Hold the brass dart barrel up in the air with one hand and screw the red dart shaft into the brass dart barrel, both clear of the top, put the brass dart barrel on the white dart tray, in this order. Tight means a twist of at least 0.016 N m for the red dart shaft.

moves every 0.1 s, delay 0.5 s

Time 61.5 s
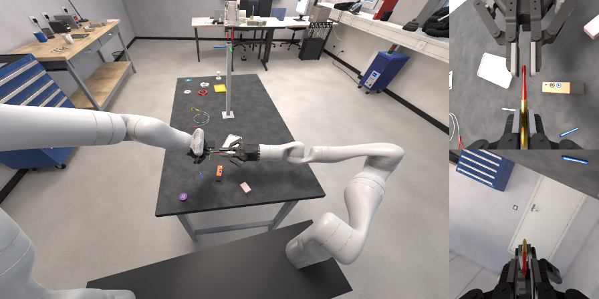C549 R497635365400501503498557418014e654624346 L482633364542579545499550413006e410522278

R500500501548500499500
R500500500547500499500
R500500499547500498500
R500500500548500498500
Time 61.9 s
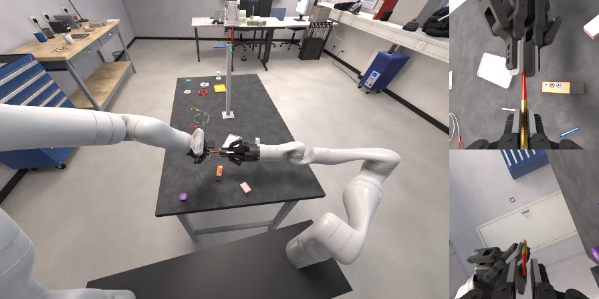C549 R497635365400501502500597477014e654630345 L482633364542579545499550413006e410522278

R500500500547499499500
R500500501546499499500
R500500500544500499500
R500500500544500499500
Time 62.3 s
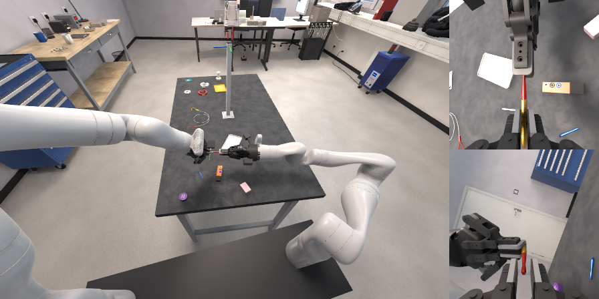C549 R497635365400501503502591542014e654635344 L482633364542579545499550413006e410522278

R500500499535499499500
R500500500517500499500
hold
hold
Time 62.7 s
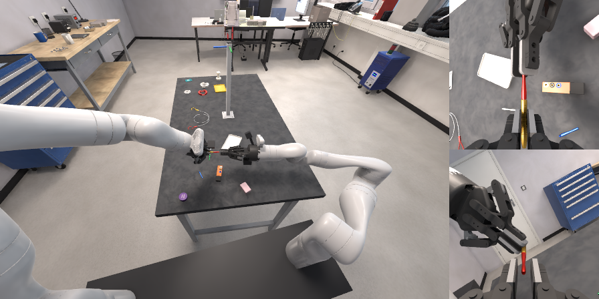C549 R497635365400501502503540592014e653641343 L482633364542579545499550413006e410522278

hold
R500500500499500500486
hold
R500500500500500500500
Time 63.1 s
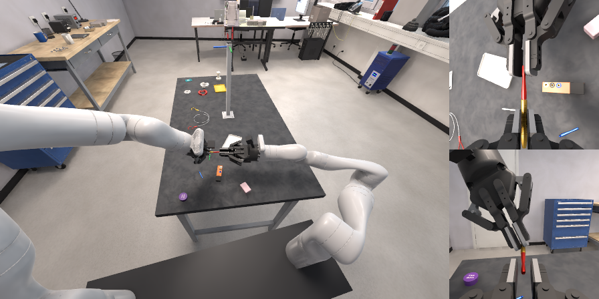C549 R498635365400501503503499600014e653646342 L482633364542579545499550413006e410522278

hold
hold
hold
R500500500491500500500
R500500500474500501500
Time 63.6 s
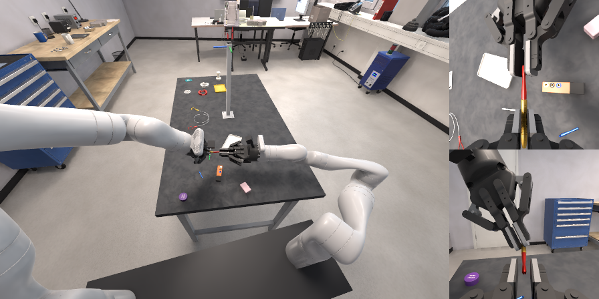C549 R498635365400501503503500600008e653646342 L482633364542579545499550413006e410522278

R500500500461500501500
R500500500455500501500
R500500500454501501500
R500500500454501501500
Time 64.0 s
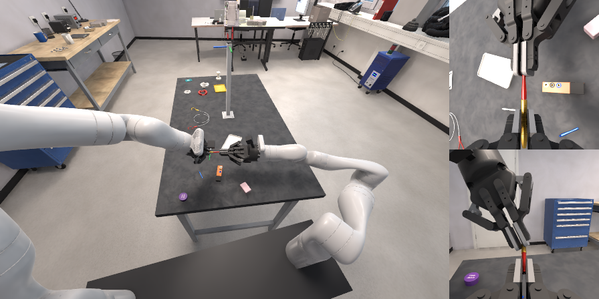C549 R498635365400501503503502600003e653646342 L482633364542579545499550413006e410522278

R500500500453500501500
R500500500452500501500
R500500500452501501500
R500500500452501501500
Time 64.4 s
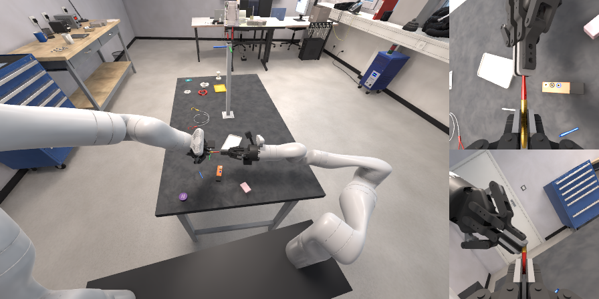C549 R498635365400500502502566575003e654639344 L482633364541579545499550413006e410522278

R500500500453500501500
R500500500453500501500
R500500500452500501500
R500500500453500501500
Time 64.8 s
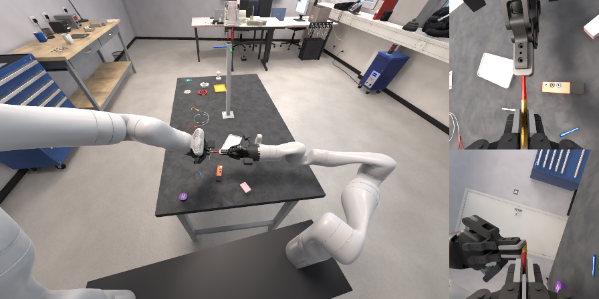C549 R497635365400500503501599510003e654633345 L482633364541579545499550413006e410522278

R500500500454500501500
R500500500455500501500
R500500500456500501500e498488502
R500500500456501501500e498487503
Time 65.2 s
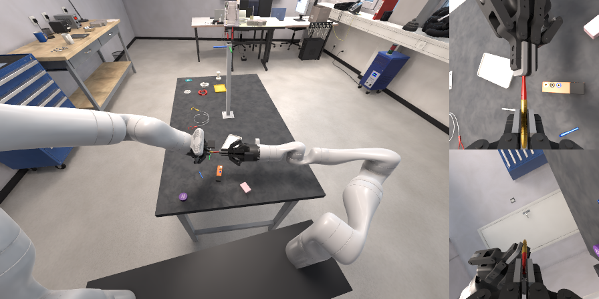C549 R498635365400501503499585447003e654629346 L482633364541579545499550413006e410522278

R500500500454501501500
R500500500458500502500
R500500500461500502500
R500500500464500501500
